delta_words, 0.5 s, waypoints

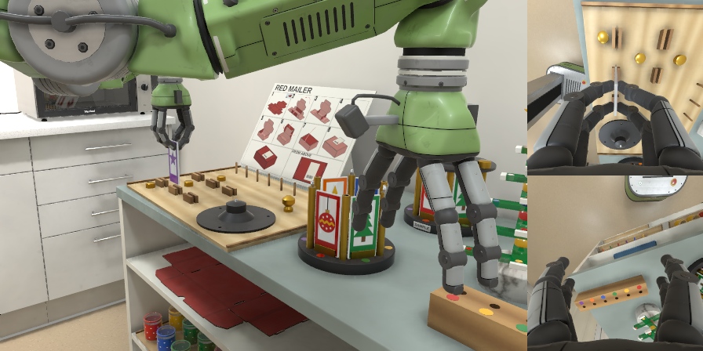R 150 177 424, 0 100 0, -34 0 94, 126, tips 18 -74 147, 18 74 147, -18 74 147, -18 -74 147. L -226 215 1140, 0 100 0, 81 0 58, 0, tips 18 8 146, 18 -7 146, -18 -6 146, -18 8 146. Base. Camera 353, 0 25 97, 100 -1 0

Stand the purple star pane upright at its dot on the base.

R near 1 L up 46 tipaway 0t500487494i500519490m500518490r500482491 B501500500
